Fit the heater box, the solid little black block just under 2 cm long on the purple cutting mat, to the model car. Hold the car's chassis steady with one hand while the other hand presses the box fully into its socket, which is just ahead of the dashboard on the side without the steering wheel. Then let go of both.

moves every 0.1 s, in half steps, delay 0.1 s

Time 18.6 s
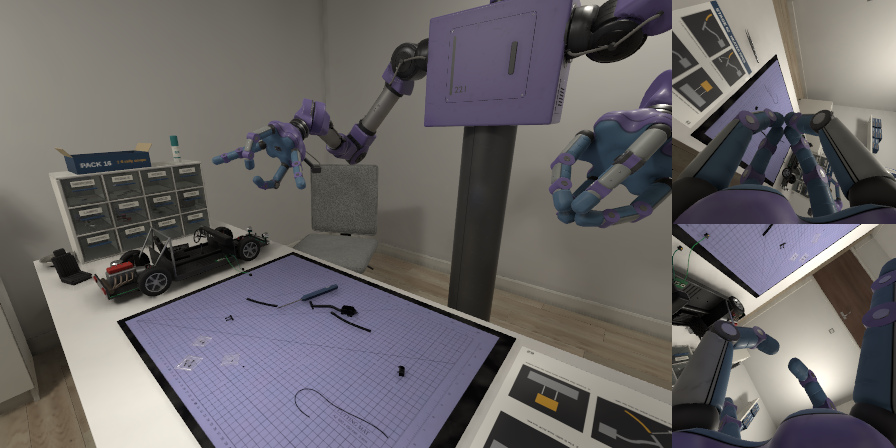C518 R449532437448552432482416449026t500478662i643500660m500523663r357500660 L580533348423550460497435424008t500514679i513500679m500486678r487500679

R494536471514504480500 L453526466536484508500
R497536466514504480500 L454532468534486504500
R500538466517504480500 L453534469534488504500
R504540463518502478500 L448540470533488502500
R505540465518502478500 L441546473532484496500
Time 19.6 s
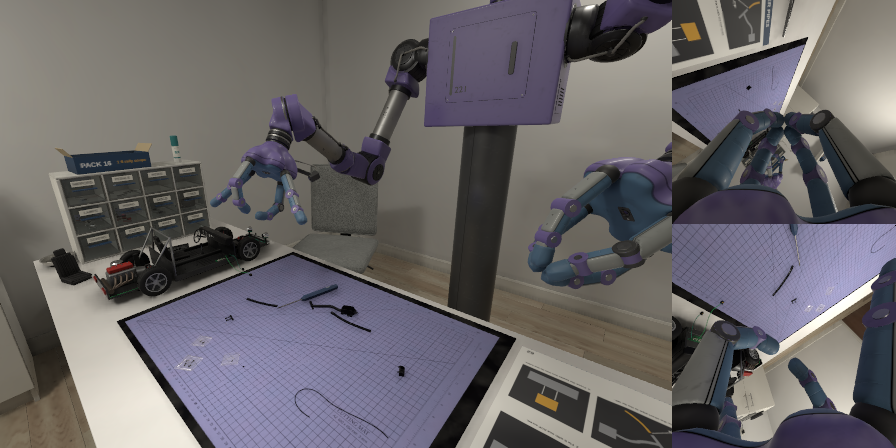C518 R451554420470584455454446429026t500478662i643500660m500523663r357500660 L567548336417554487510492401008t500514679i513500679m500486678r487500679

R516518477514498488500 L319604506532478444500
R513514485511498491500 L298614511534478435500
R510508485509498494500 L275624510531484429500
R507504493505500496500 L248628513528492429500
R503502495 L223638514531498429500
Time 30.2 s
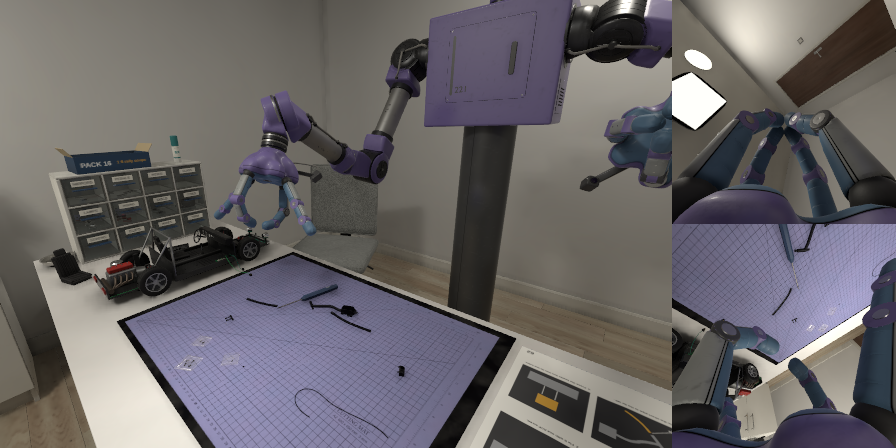C518 R456558415480591465451459423026t500478662i643500660m500523663r357500660 L598507343427480434481598492008t500514679i513500679m500486678r487500679

L489542509501504498500
L483546507502506497500
L470552504505508493500
L459558503507510490500
L450562501509512487500
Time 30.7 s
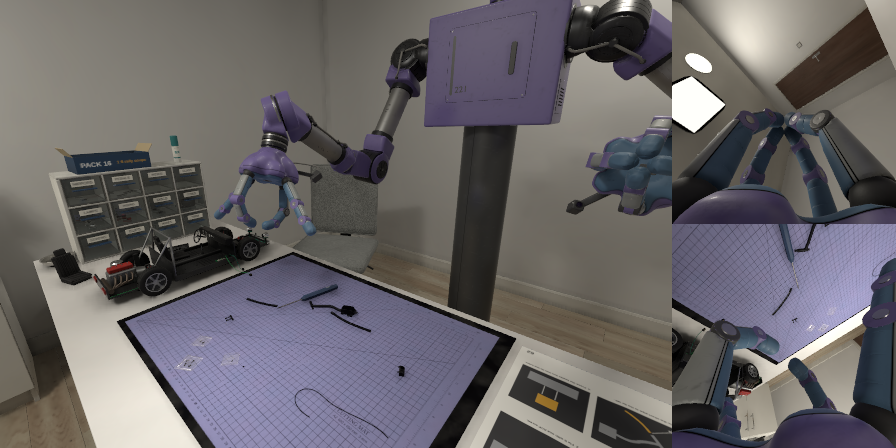C518 R456558415480591465451459423026t500478662i643500660m500523663r357500660 L594519345426482436482598494008t500514679i513500679m500486678r487500679

L447566499513514485500
L445564498515516486500
L448558497515516486500
L446560496516514484500
L439568496518514481500
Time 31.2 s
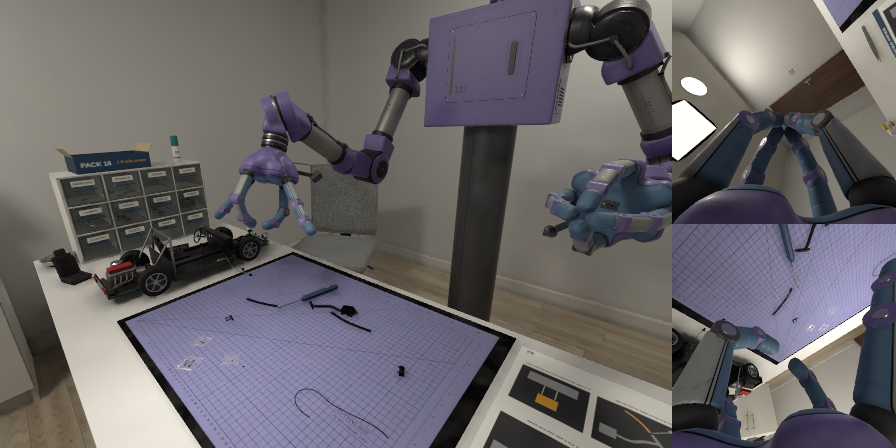C518 R456558415480591465451459423026t500478662i643500660m500523663r357500660 L580536346418497443492600506008t500514679i513500679m500486678r487500679

L435570495521516481500
L433568497524518480500
L435564498524518480500
L435562498523518477500
L440558499525516476500
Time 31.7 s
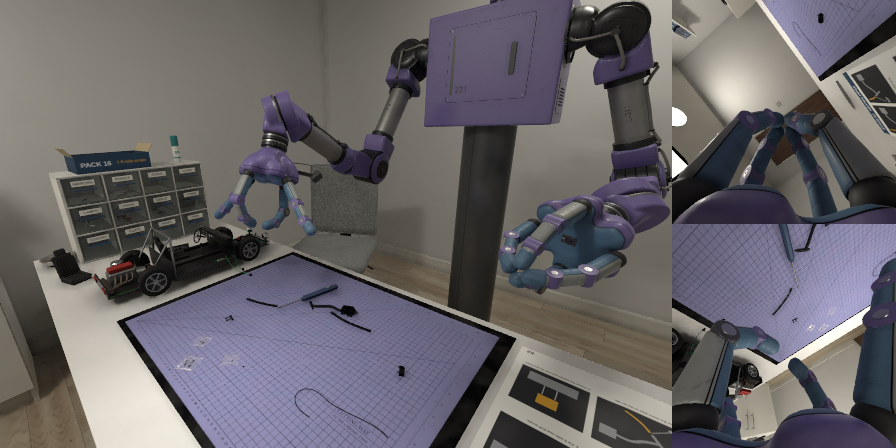C518 R456558415480591465451459423026t500478662i643500660m500523663r357500660 L562555346412520457511596524008t500514679i513500679m500486678r487500679

L442552498525516476500
L446548501523516475500
L451546500521514473500
L456542500521514473500
L460536498521514473500
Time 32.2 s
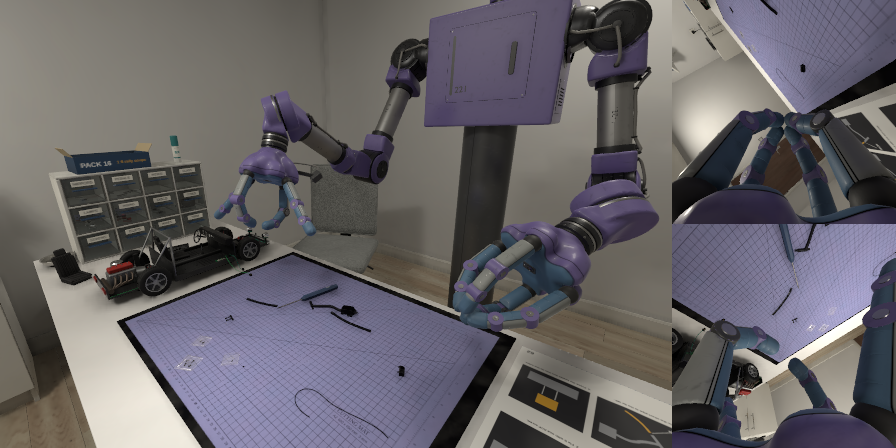C518 R456558415480591465451459423026t500478662i643500660m500523663r357500660 L547570346415547476535585540008t500514679i513500679m500486678r487500679

L463532496521512471500
L468528497519512469500
L471524496518512471500
L473522496516512470500
L478518497516510470500
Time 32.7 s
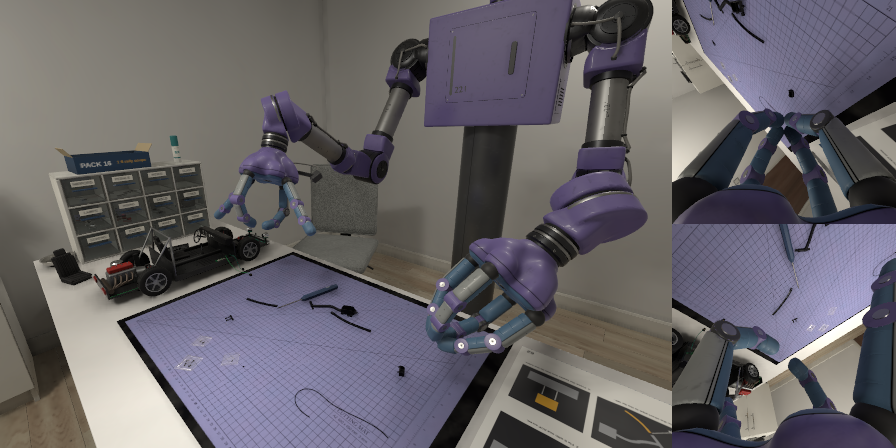C518 R456558415480591465451459423026t500478662i643500660m500523663r357500660 L538580346428569496559564548008t500514679i513500679m500486678r487500679

L480514498516510470500
L484512498514510473500
L484508501511510478500
L489506502507508483500
L493504500504504488500
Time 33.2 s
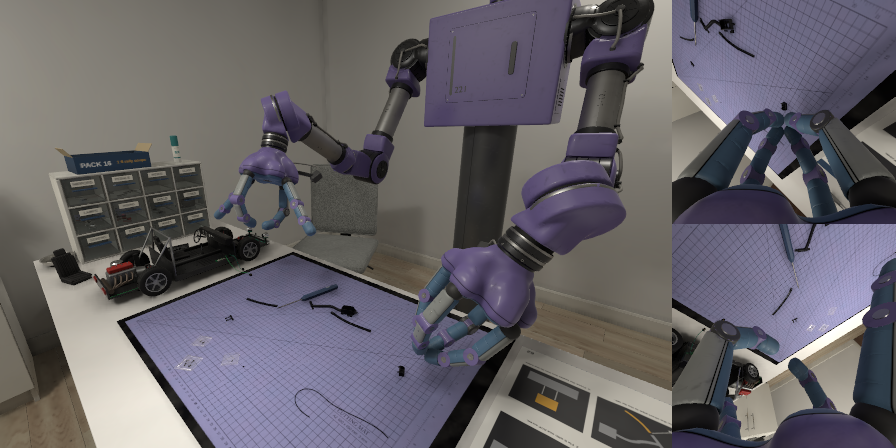C518 R456558415480591465451459423026t500478662i643500660m500523663r357500660 L534584347448584513577541549008t500514679i513500679m500486678r487500679

L496502502502502494500
hold
hold
hold
L500506500
L497510500
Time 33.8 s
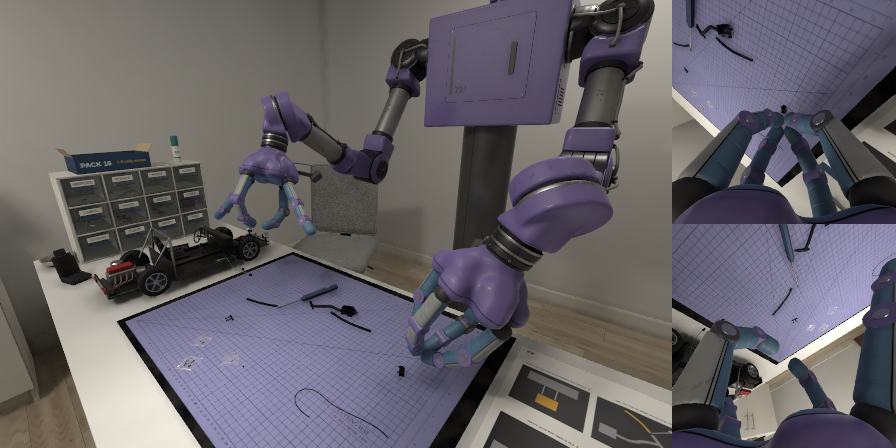C518 R456558415480591465451459423026t500478662i643500660m500523663r357500660 L533585347453587516580535548008t500514679i513500679m500486678r487500679

L492518501
L489524502
L489528502
L489526502
L490518503
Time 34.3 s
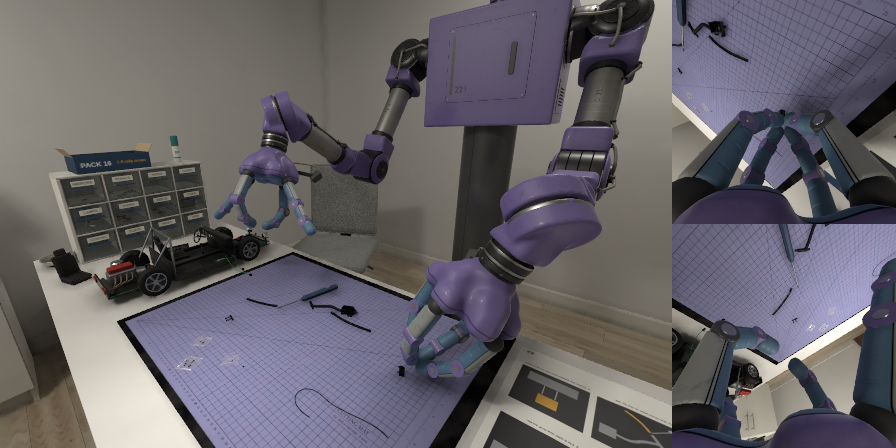C518 R456558415480591465451459423026t500478662i643500660m500523663r357500660 L531590347453587516580535548008t500514679i513500679m500486678r487500679

L493512503
hold
hold
hold
hold
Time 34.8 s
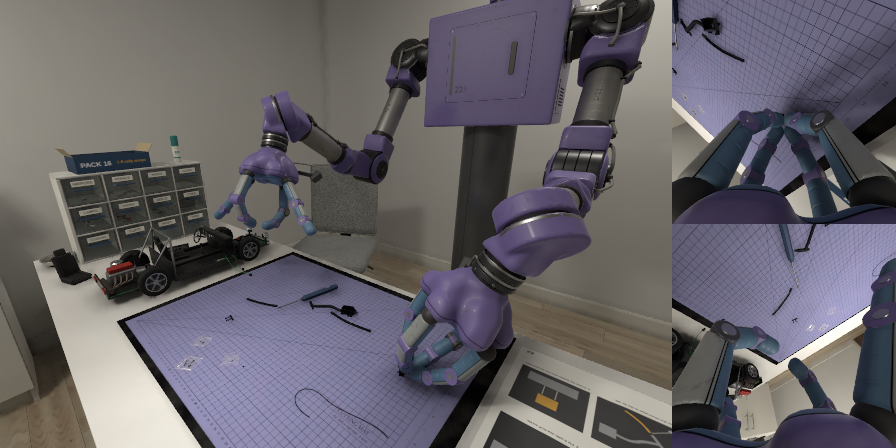C518 R456558415480591465451459423026t500478662i643500660m500523663r357500660 L529593348453587516580535548008t500514679i513500679m500486678r487500679

L500502500
L500506500
L502510501
L502510501
L500500500
Lt500501500
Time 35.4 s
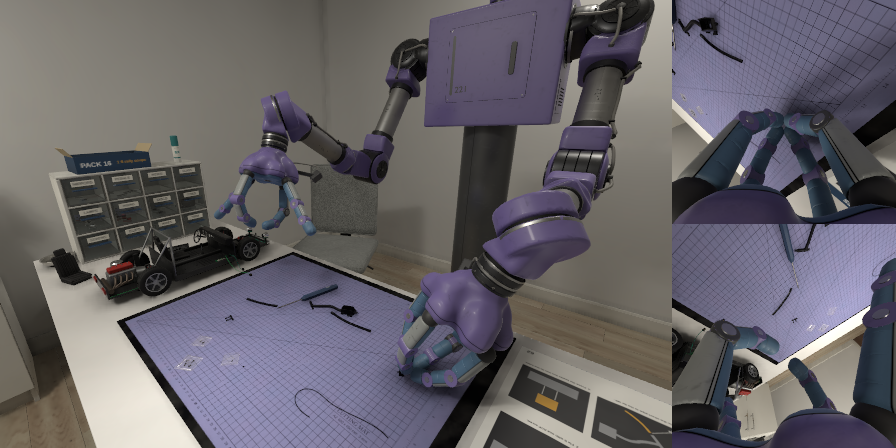C518 R456558415480591465451459423026t500478662i643500660m500523663r357500660 L529594348452587516580536548007t500513679i513500679m500486678r487500679

Lt500501500
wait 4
L497500500
L493500503
L489500505500502500500
L483500507500504500500
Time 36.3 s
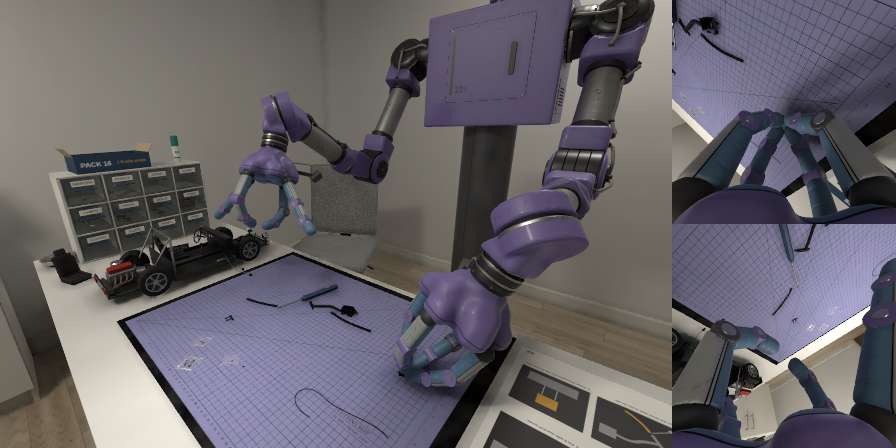C518 R456558415480591465451459423026t500478662i643500660m500523663r357500660 L529594348453587516580535548008t500514679i513500679m500486678r487500679

L477500508500506500500
L470500511500508500500
L466500513500510500500
L462500519502510501500
L461500521502512501500
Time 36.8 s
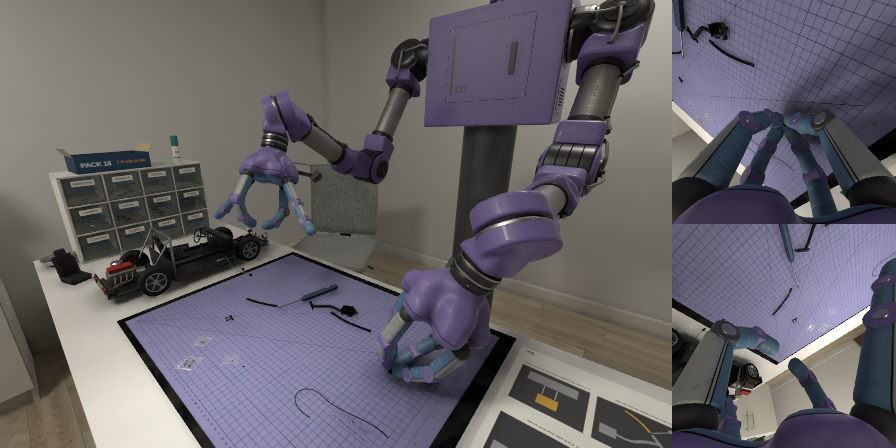C518 R456558415480591465451459423026t500478662i643500660m500523663r357500660 L522594351454587519583535543008t500514679i513500679m500486678r487500679

L459500523500512503500
L458498524500512503500
L460500525502510504500
L461500527502508504500
L462500529502506504500
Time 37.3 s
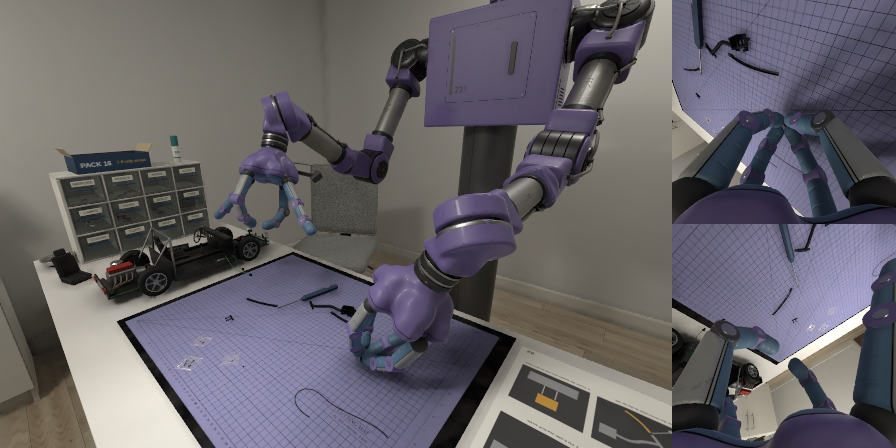C518 R456558415480591465451459423026t500478662i643500660m500523663r357500660 L511594357454585525587537534008t500514679i513500679m500486678r487500679

L462500529502506504500
L463500528502506504500
L465500532502504504500
L464498533502504504500
L464500533502504504500
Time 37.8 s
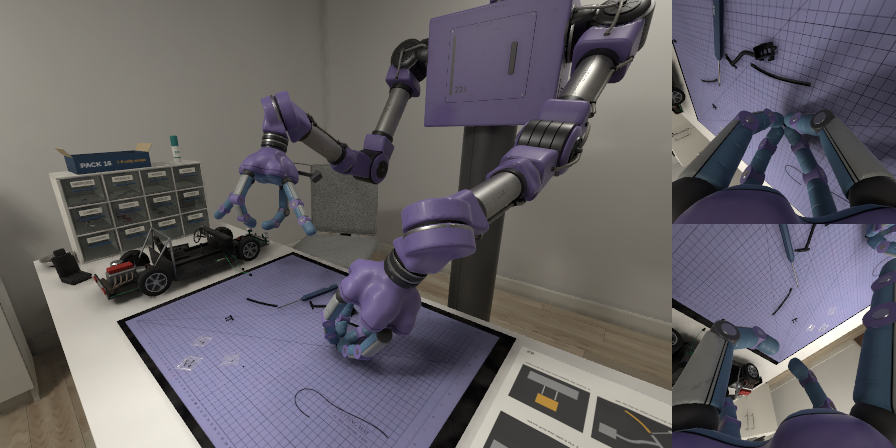C518 R456558415480591465451459423026t500478662i643500660m500523663r357500660 L501594365453583529587539530008t500514679i513500679m500486678r487500679

L465500532503502507500
L470500532
L471500531502500504500
L472498529502500504500
L479500522
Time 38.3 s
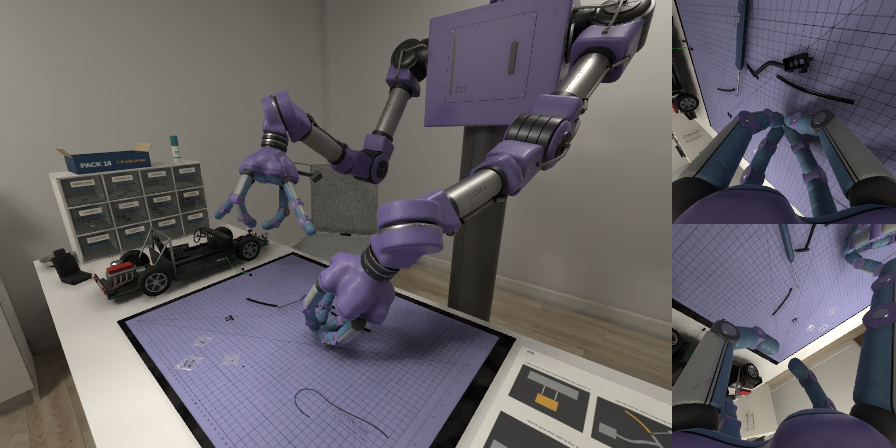C518 R456558415480591465451459423026t500478662i643500660m500523663r357500660 L492593374450580532586542529008t500514679i513500679m500486678r487500679

L484502518500500503500
L487500511
L493500507502500501500
hold
hold
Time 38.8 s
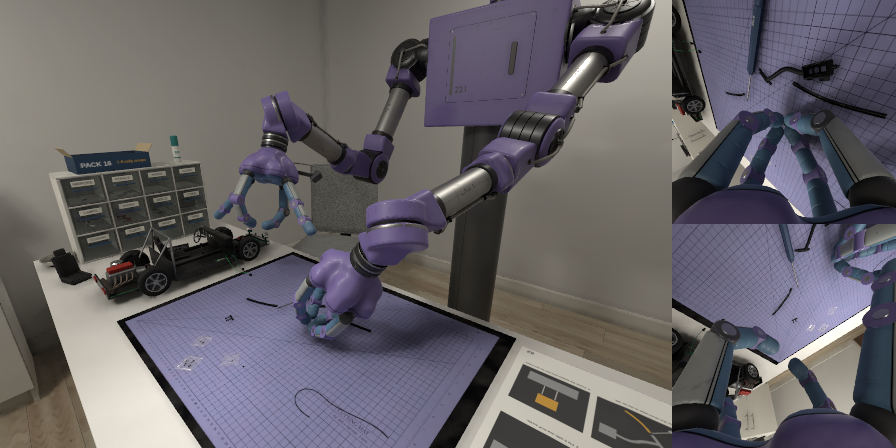C518 R456558415480591465451459423026t500478662i643500660m500523663r357500660 L488593379448579533585543530008t500514679i513500679m500486678r487500679

hold
L501498498
L504496498
L509490494
L514484490
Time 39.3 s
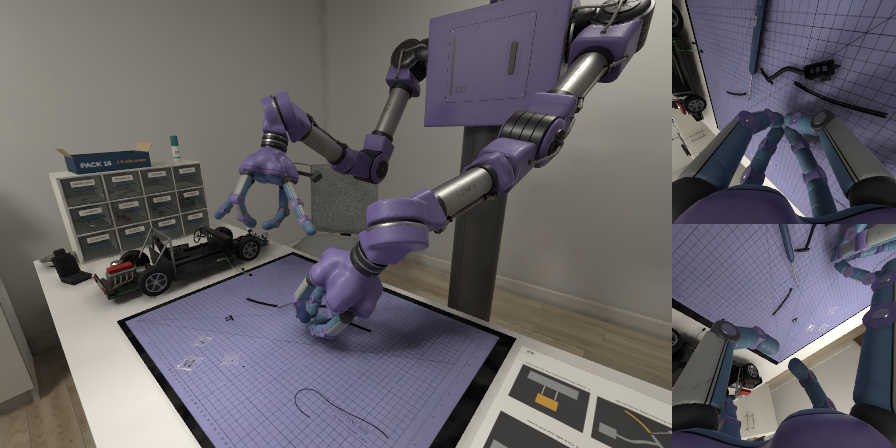C518 R456558415480591465451459423026t500478662i643500660m500523663r357500660 L488593378448579533585543530008t500514679i513500679m500486678r487500679

R503504495501500498500 L522474483502496501500
R508508489504500498500 L531464478
R515514479507500497500 L544454470503494502500
R524520470508500496500 L555446461502492504500
R533528457512500494500 L568442455502490504500
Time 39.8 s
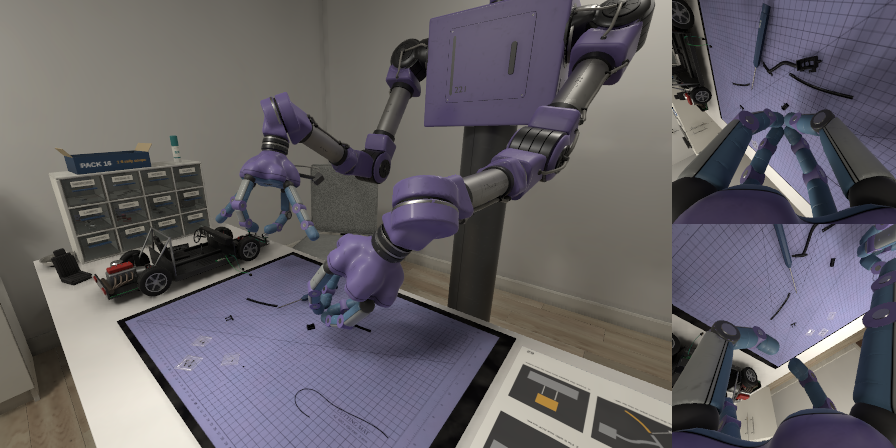C518 R458561412482593468450463422026t500478662i643500660m500523663r357500660 L496583372446578531583544534008t500514679i513500679m500486678r487500679

R541536448516502492500 L577440454502490504500
R546538442517502490500 L582442453503492502500
R549538441517500490500 L587444454503492502500
R548538439517498490500 L586448455502492504500
R548538439516498492500 L583454459502494504500
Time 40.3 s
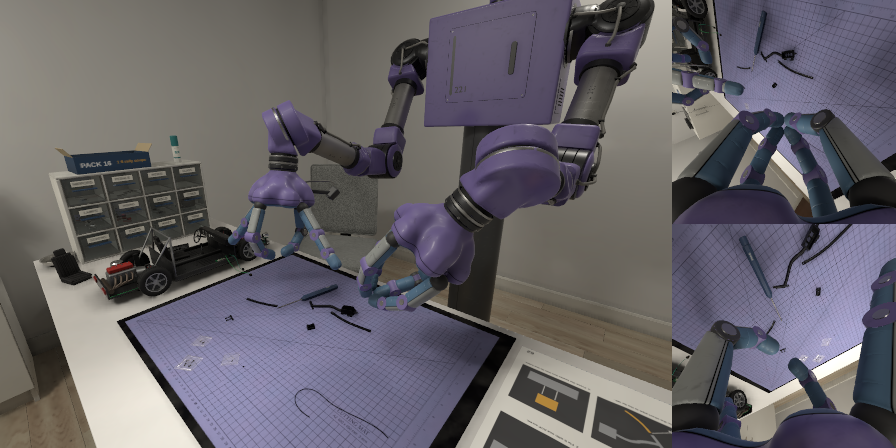C518 R470571398490598482447479418026t500478662i643500660m500523663r357500660 L518567360440576527578547542008t500514679i513500679m500486678r487500679

R544538445515500493500 L571462465503496502500
R541540453515500493500 L556470473502496501500
R536540459512500494500 L537478482502498501500
R530540465509500494500 L523488489
R522540472506500495500 L511494495
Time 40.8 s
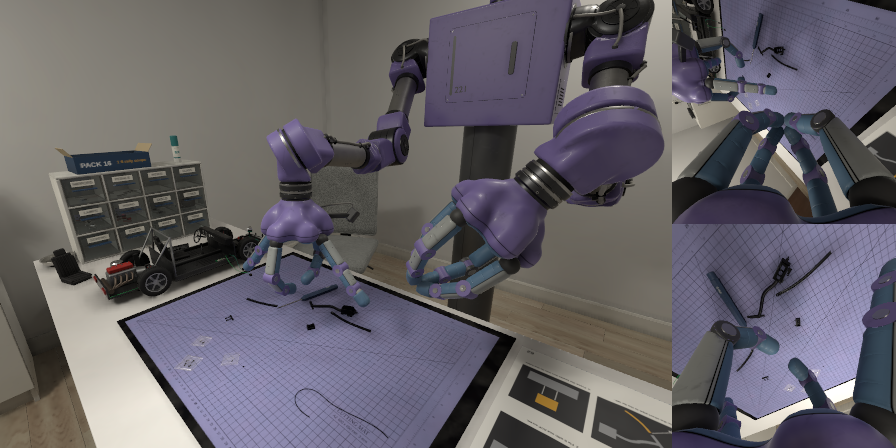C518 R481582385497600495446495416026t500478662i643500660m500523663r357500660 L533559353438574525575548545008t500514679i513500679m500486678r487500679

R518538478504500498500
R514534483503500500500
R512526486503498500500
R507518493501498498500
R505510496
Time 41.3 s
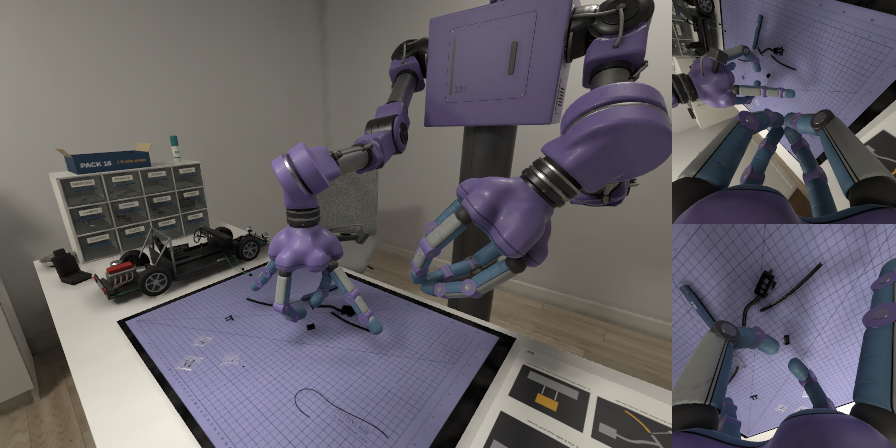C518 R486591380499600500447500415026t500478662i643500660m500523663r357500660 L534558352438574525575547545008t500514679i513500679m500486678r487500679

hold
hold
hold
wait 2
R500500500500506500500
R498502499500512500500
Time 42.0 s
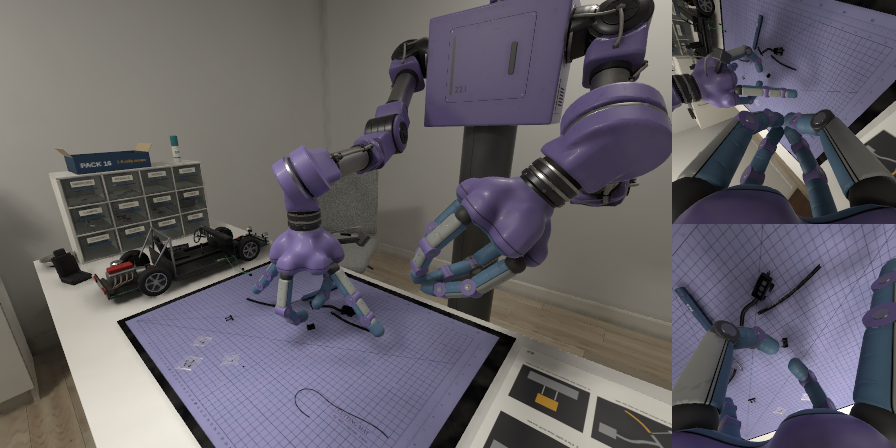C518 R486591380500600500447500415026t500478662i643500660m500523663r357500660 L534558352438574525575548545008t500514679i513500679m500486678r487500679

R498504499500520500500
R500504500500526500500
R501504498500532500500
R500504497500534500500
R500504497500534500500
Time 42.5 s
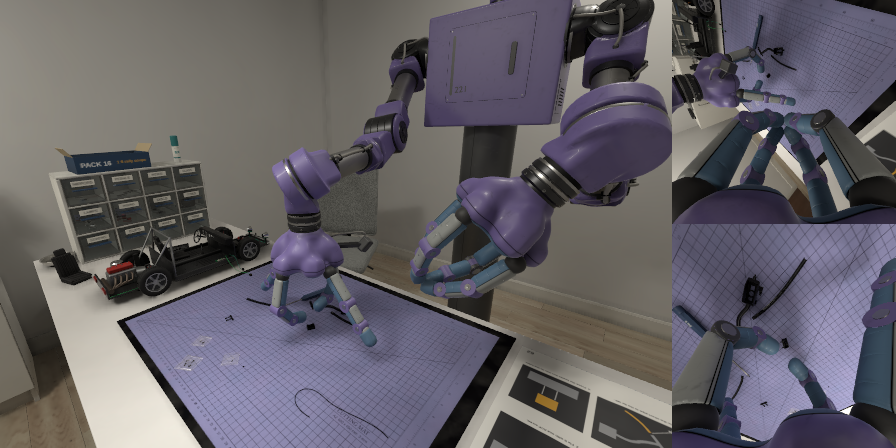C518 R486592380500600500431500428026t500478662i643500660m500523663r357500660 L534558352438574525575548545008t500514679i513500679m500486678r487500679

R498504499500536500500
R500504500501536498500
R501504498501534498500
R501506498500530500500
R501508498500526500500
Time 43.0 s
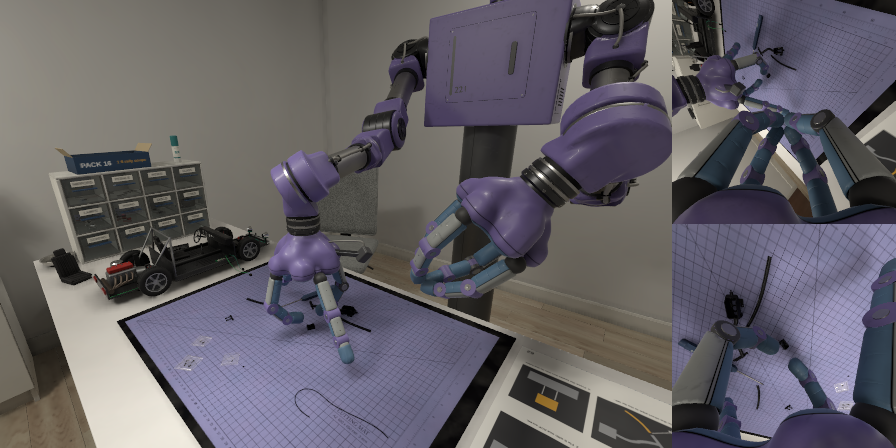C518 R486594379501600500411501454026t500478662i643500660m500523663r357500660 L534558352438574525575547545008t500514679i513500679m500486678r487500679

R498512499500518500500
R498514499500508500500
R500514500
R500514500
R500510500
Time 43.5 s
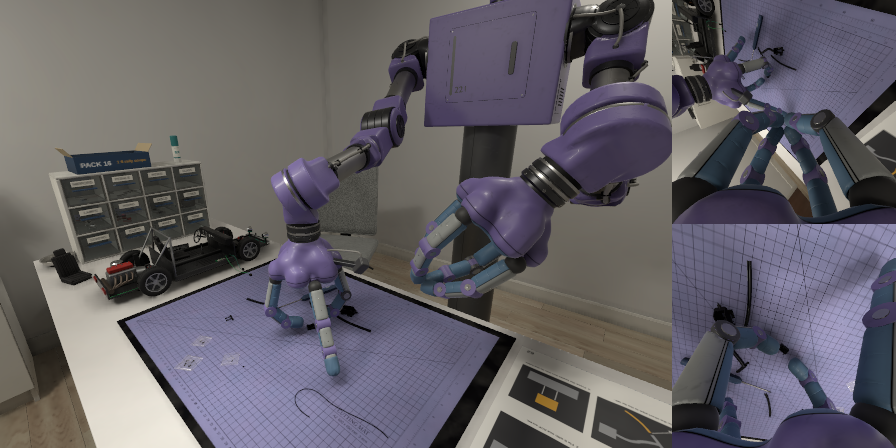C518 R486597379501600500405501467026t500478662i643500660m500523663r357500660 L534558352438574525575547545008t500514679i513500679m500486678r487500679

hold
R500500500
hold
hold
Rt500505500i503500497m500495500r497500497
hold
